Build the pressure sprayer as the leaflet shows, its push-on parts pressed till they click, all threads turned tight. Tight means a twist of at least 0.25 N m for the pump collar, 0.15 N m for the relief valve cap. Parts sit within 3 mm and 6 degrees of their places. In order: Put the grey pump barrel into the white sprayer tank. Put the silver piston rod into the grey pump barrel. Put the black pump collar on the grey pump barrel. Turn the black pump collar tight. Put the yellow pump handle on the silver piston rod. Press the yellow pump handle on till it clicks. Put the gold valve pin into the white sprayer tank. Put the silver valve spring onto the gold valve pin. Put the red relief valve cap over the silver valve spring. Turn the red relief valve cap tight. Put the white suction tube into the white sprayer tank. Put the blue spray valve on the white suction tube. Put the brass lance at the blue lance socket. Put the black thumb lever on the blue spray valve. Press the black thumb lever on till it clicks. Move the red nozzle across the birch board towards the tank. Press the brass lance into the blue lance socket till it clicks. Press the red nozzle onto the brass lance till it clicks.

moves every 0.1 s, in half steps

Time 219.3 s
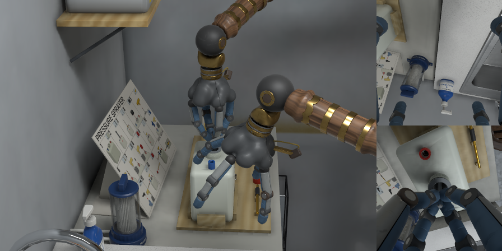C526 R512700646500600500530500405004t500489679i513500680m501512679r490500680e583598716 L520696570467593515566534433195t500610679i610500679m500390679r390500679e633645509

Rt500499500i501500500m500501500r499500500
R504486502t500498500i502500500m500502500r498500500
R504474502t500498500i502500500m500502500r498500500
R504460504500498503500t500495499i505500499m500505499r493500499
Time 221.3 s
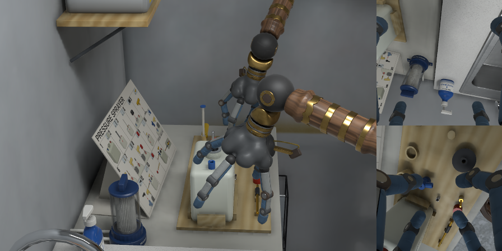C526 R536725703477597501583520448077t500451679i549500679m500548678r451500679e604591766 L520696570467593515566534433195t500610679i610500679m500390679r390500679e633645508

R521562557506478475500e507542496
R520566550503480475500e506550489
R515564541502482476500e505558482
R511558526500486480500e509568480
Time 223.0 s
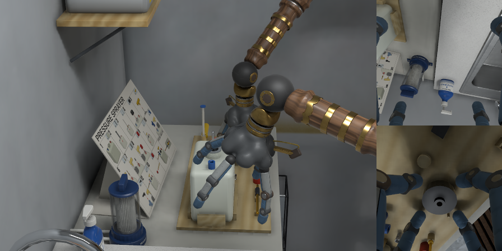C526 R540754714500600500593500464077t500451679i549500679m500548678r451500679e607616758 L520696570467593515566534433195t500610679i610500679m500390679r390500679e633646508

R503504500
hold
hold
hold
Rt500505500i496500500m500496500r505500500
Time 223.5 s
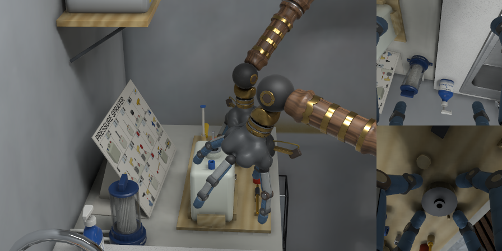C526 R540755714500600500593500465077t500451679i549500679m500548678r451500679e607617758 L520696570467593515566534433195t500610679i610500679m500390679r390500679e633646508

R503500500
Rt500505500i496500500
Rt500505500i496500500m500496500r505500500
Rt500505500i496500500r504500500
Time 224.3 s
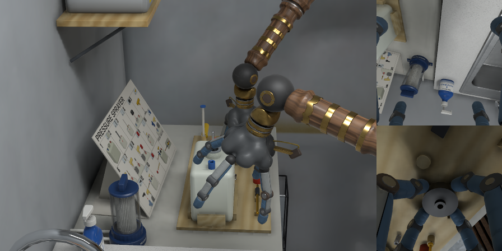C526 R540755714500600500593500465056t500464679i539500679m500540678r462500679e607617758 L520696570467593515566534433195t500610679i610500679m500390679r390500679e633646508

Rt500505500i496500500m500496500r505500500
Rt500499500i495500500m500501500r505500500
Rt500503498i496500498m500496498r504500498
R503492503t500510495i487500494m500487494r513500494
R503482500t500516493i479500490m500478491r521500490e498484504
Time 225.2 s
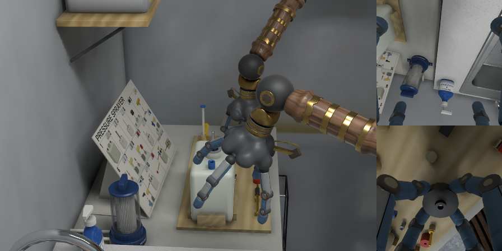C526 R539744713490600501595510469051t500467678i536500678m500538678r465500678e608607764 L520696570467593515566534433195t500610679i610500679m500390679r390500679e633645508

R498430469504484530500
R495434463504484530500
R491436459505482528500
R488436456505480528500
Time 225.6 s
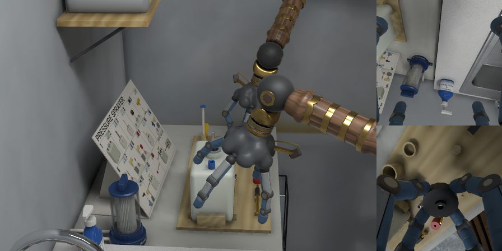C526 R537729705468595502593532482051t500467678i536500678m500538678r465500678e610600770 L520696570467593515566534433195t500610679i610500679m500390679r390500679e633645508

R484436449506478527500
R482434440506474524500
R478432433507472519500
R475432430507474513500
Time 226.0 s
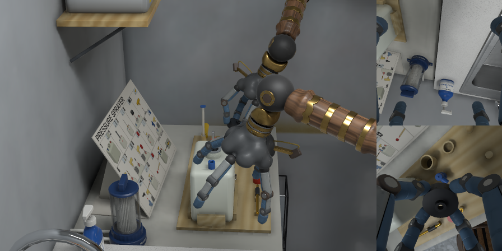C526 R533717694453588500588547499051t500467678i536500678m500538678r465500678e608595769 L520696570467593515566534433195t500610679i610500679m500390679r390500679e633645508

R475436427508474503500
R472438427509472495500
R469440427507472485500
R468442428508476479500
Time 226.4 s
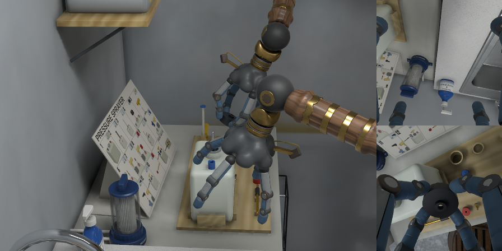C526 R525701676455589495587544523051t500467678i536500678m500538678r465500678e596580757 L520696570467593515566534433195t500610679i610500679m500390679r390500679e633645508

R469448430509478475500
R470454434509480472500
R470458437508482470500
R473462437506484469500
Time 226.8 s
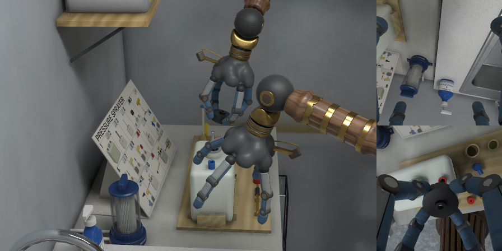C526 R518692661475597496589524539051t500467678i536500678m500538678r465500678e586569738 L520696570467593515566534433195t500610679i610500679m500390679r390500679e633645509

R475470439508486470500e471516412
R476478443508488473500e473524405
R483492450506490478500e478532410
R487506463505492485500
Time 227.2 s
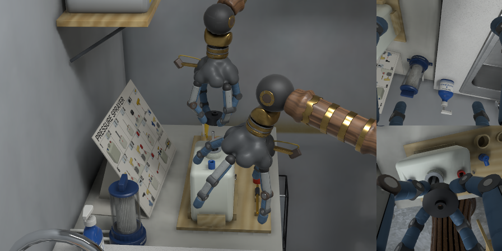C526 R513687649496600499588504548051t500467678i536500678m500538678r465500678e580573719 L520696570467593515566534433195t500610679i610500679m500390679r390500679e633645509

R496518482502496493500
R503520497
R504512504
hold
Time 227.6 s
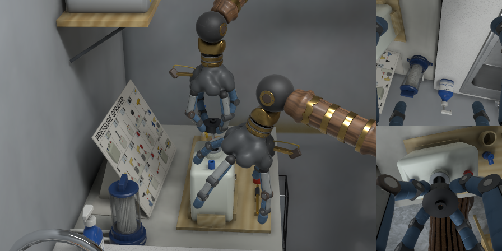C526 R512691646500600500587500550051t500467678i536500678m500538678r465500678e579578715 L520696570467593515566534433195t500610679i610500679m500390679r390500679e633646508

hold
hold
R501508499
R501518499
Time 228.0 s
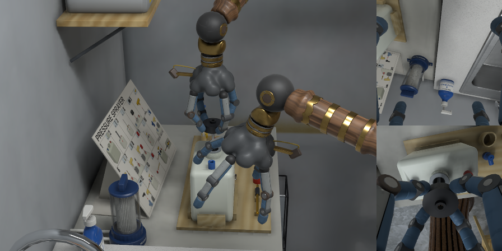C526 R512692646500600500587500549051t500467678i536500678m500538678r465500678e579579714 L520696570467593515566534433195t500610679i610500679m500390679r390500679e633645508

R503520500
R503518500
R504518499500498500500
R504516499e496512479
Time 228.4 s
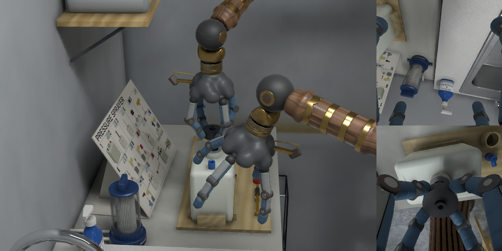C526 R512697646500600500587500550051t500467678i536500678m500538678r465500678e579582713 L520696570467593515566534433195t500610679i610500679m500390679r390500679e633645508

R503518500
R503526500
R504534502i478501490m499478490
R504538502
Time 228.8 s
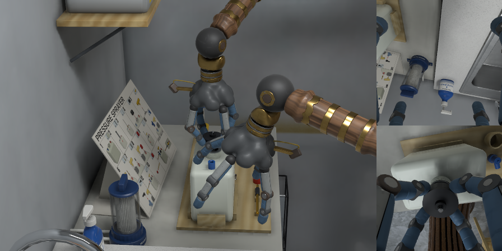C526 R512703645500600500586500550051t500467678i536500678m500538678r465500678e579586711 L520696570467593515566534433195t500610679i610500679m500390679r390500679e633645508

R503530503
R504522502500506500500
R503508500501528501500e498504480
R503502500501554501500e499498484
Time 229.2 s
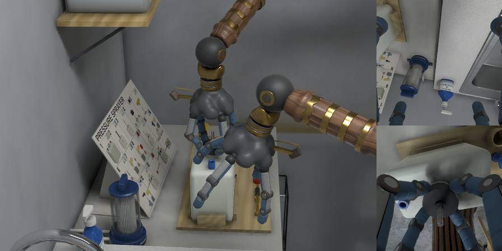C526 R512708646500600500591500542051t500467678i536500678m500538678r465500678e580589709 L520696570467593515566534433195t500610679i610500679m500390679r390500679e633645508

R503498500500576500500
R503498503499590501500e497500491
R503498503501594501500
R504498502501594501500e498498486
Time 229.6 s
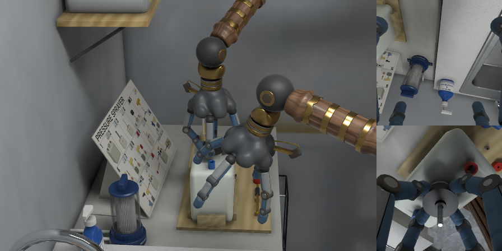C526 R511708646500600501598500479051t500467678i536500678m500538678r465500678e580588708 L520696570467593515566534433195t500610679i610500679m500390679r390500679e633645509

R504498502500596500500
R504498502500596500500e498498486
R504498502500594500500
R506498500501594501500e498496486
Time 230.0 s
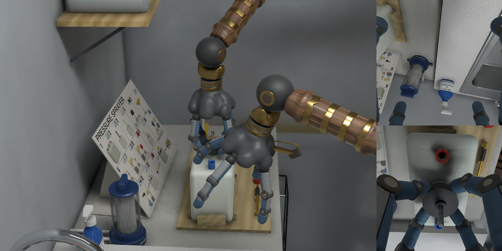C526 R512709646500600501559500420051t500467678i536500678m500537678r465500678e579587708 L520696570467593515566534433195t500610679i610500679m500390679r390500679e633645509

R504498502501596501500
R504498499500594500500e499496484
R504498499500594500500
R504498499501594501500e499496484
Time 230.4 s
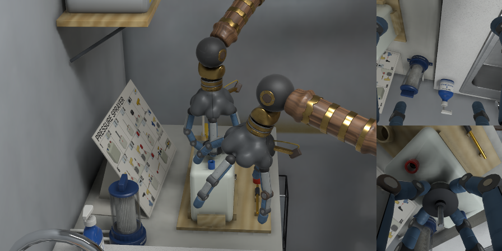C526 R512709646500600501491501400051t500467678i536499678m500537678r465500678e579585706 L520696570467593515566534433195t500610679i610500679m500390679r390500679e633645509

R506500500500596500500e498494483
R504498499499596501500
R504498499500594500500e500498489
R504498499500594500500
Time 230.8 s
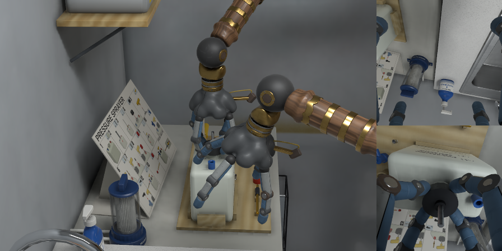C526 R512709646501600501427501432051t500467678i536499678m500537677r465500678e578583705 L520696570467593515566534433195t500610679i610500679m500390679r390500679e633645509

R504498499500596500500e498498483
R504498499501596501500
R503498497500594503500e498494483
R504498499499594501500i479502491m500479491r522498489e496494482
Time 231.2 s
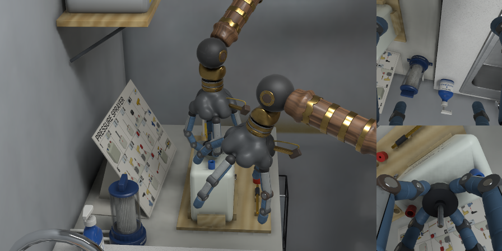C526 R512709646501600501400501497051t500467678i536499678m500537678r465500678e578580703 L520696570467593515566534433195t500610679i610500679m500390679r390500679e633645509

R501498499500596500500
R501498499500598500500e498496477
R504498499501598501500
R503498497500598503500e498494480
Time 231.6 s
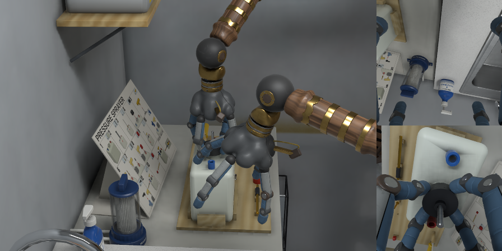C526 R512709646501600501425500566051t500467678i536500678m499537678r465500678e578577699 L520696570467593515566534433195t500610679i610500679m500390679r390500679e633646509

R501498499500598503500
R501498499500598500500e499494473
R503498500500600500500
R501498499501600501500
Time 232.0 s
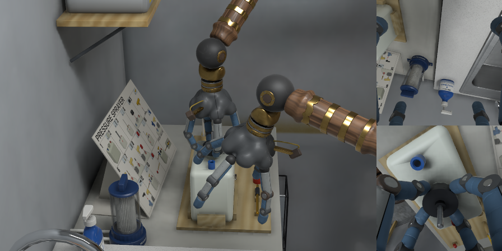C526 R512709645501600500490500600051t500467678i536500678m500537678r465500678e578574696 L520696570467593515566534433195t500610679i610500679m500390679r390500679e633646509

R500498500501598501500e501494475 Le494500500
R501498501500576500500
R503498500500536500500
hold
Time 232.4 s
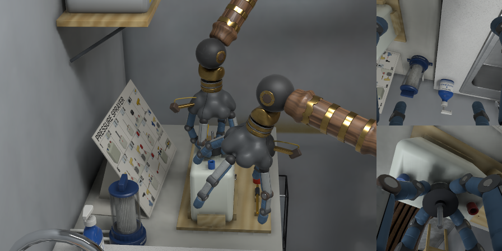C526 R512709645501600500543500590051t500467678i536500678m500538678r465500678e578573693 L520696570467593515566534433195t500610679i610500679m500390679r390500679e633645508

hold
R503496500500500500500t500511495i484500493m501483493r517499492
Rt500504499i494500498m500494498r506500498
Rt500499500i501500500m500501500r499500500
R504496502500494500500t500499500i501500500m500501500r499500500e501510504
R504494502500472500500t500498500i502500500m500501500r499499500e501526524
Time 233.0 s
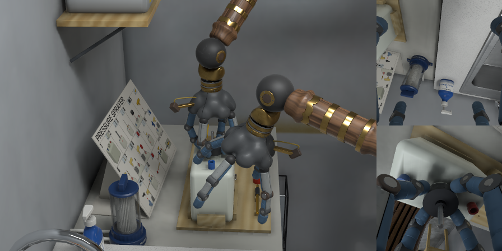C526 R512709645500600500542500591055t500466679i538501678m499540678r463500679e578573694 L520696570467593515566534433195t500610679i610500679m500390679r390500679e633645508

R506494503500446500500t500498500i502500500m500501500r498500500e500542541
R504494504500422500500t500492500i505500500m501505500r495500500e504556551
R506498503500406500500m501506500r493500500e509576555
R501498501500404500500t500494500m501504500r495500500e514580547
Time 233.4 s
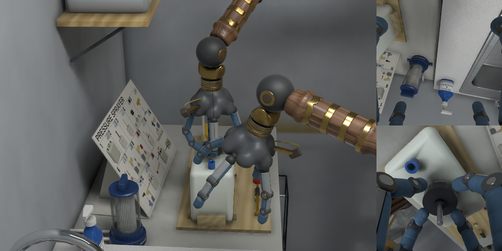C526 R512708646500600501487499599065t500459679i542500678m500544679r459500679e579583705 L520696570467593515566534433195t500610679i610500679m500390679r390500679e633646508

R504500502500406500500m500500501e513576531
R504500502500408500500m500498500
R504500499500408500500
R503498500500408500500e502510493
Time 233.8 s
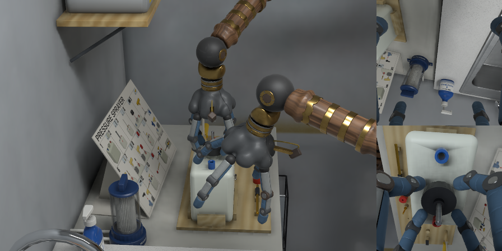C526 R512708646500600501425500567068t500457679i543500678m500544679r456500679e581593711 L520696570467593515566534433195t500610679i610500679m500390679r390500679e633646508

R503498500499408499500
R504498502499408499500e499506490
R504500502500406500500
R503498500500406500500e502504493
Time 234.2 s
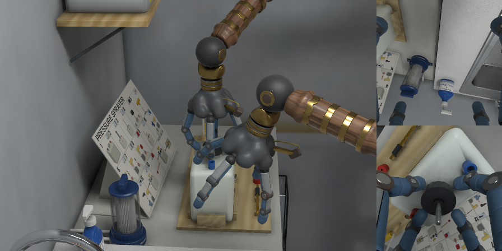C526 R512708646500600501400500502068t500457679i543500678m500544679r456500679e581594711 L520696570467593515566534433195t500610679i610500679m500390679r390500679e633645509

R504498502500408500500
R503496500500408500500e499502490
R503498500500408500500
R503498500500408500500e500504492
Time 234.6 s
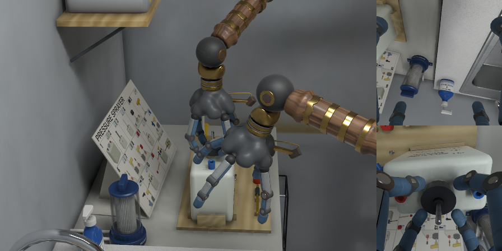C526 R512708646500600501423501436068t500457679i543500678m500544679r456500679e581594711 L520696570467593515566534433195t500610679i610500679m500390679r390500679e633645509

R504498502499408499500
R503496500499408499500e500504492
R504498502500408500500
R504498502500406500500e500504492
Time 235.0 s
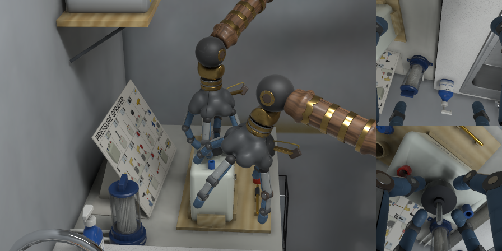C526 R512708646501600500483500401068t500457679i543500678m500544679r456500679e581595711 L520696570467593515566534433195t500610679i610500679m500390679r390500679e633646508

R506498500500408500500
R503498500500408500500e500504489
R503498500500408500500
R503498500499408501500e499502493
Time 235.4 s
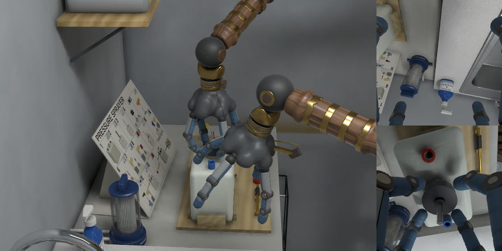C526 R512708646501600501544500410068t500457679i543500678m500544679r456500679e581595711 L520696570467593515566534433195t500610679i610500679m500390679r390500679e633645509

R504498502499408501500
R503496503500408500500
R504498502500408500500e499504490
R506500500500406500500
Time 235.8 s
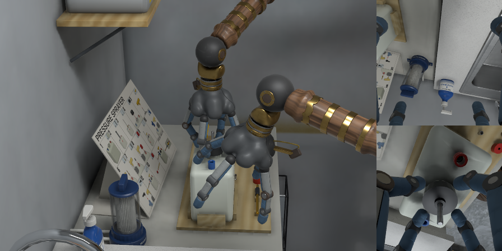C526 R512708646501600500595500468068t500457679i543500678m500544679r456500679e581595712 L520696570467593515566534433195t500610679i610500679m500390679r390500679e633645509

R503498500500406500500e500502492
R504498502500408500500
R503496500500422500500
R504498502500458500500
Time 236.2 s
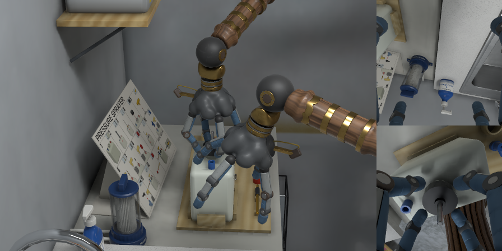C526 R512708646500600501594499535068t500457679i543500678m500544679r456500679e581596712 L520696570467593515566534433195t500610679i610500679m500390679r390500679e633645509

hold
hold
R503500500499502501500t500501500i499500500m500499500r501500500
Rt500504500i496500500m500495500r504500500
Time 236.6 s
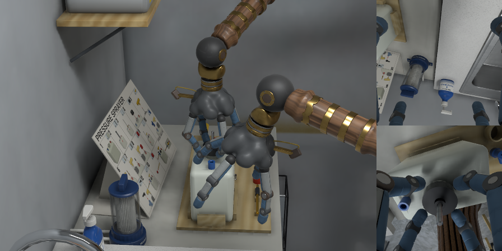C526 R512708646500600501592499539068t500457679i543500678m500544679r456500679e582596712 L520696570467593515566534433195t500610679i610500679m500390679r390500679e633645509

R504500502497500500500
Rt500504500i496500500m500495500r504500500e499498493
R504498502t500504500i496500500m500495500r504500500
R503496500501504501500t500504500i496500500m500495500r504500500
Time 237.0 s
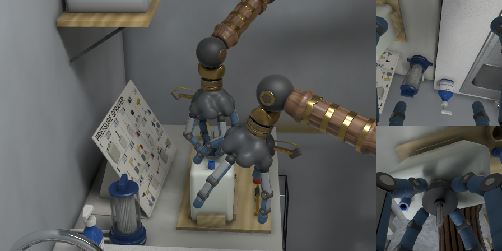C526 R512709646500600499592500539057t500462679i539500679m500539679r461500679e581596712 L520696570467593515566534433195t500610679i610500679m500390679r390500679e633645509

R503498500501528501500t500504500i496500500m500499500r504500500
R503498500500554500500t500499500i501500500r504500500
R504498502500574500500t500499500m499500499r505500500e500504494
R504500502500586500500t500504499i494500498m499493498r504500498
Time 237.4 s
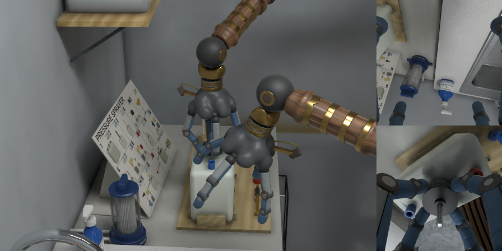C526 R512709646500600500600500504056t500463679i539500679m500538679r464501679e581596712 L520696570467593515566534433195t500610679i610500679m500390679r390500679e633645509

R503498500500592500500t500511496i485500494m500485494r513499494e500500492
R504498502500594500500t500516493i477500490m500477490r520499490
R504498502500594500500t500516493i477500490m500477490r521499490e499500490
R504496502500592500500
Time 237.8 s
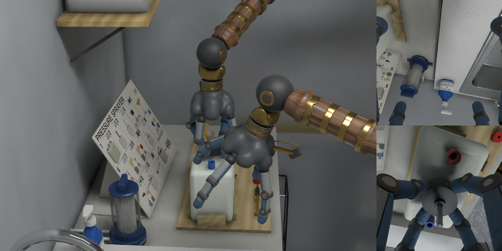C526 R512709646500600500578500438051t500465678i537500678m500536678r466500678e581596712 L520696570467593515566534433195t500610679i610500679m500390679r390500679e633645509

R503496500500592500500e500502492
R503496500499594501500r520500491
R503496500499592501500m500479491e499500493
R503496500499592499500
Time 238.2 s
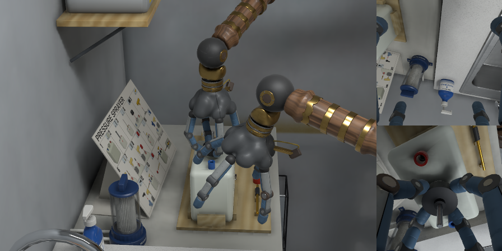C526 R512709646499600500519500402051t500465678i537500678m500536678r466500678e581595712 L520696570467593515566534433195t500610679i610500679m500390679r390500679e633645508

R504496499499594499500e499502490
R504498499500594500500
R504498499500592500500e499500490
R504498499499592501500
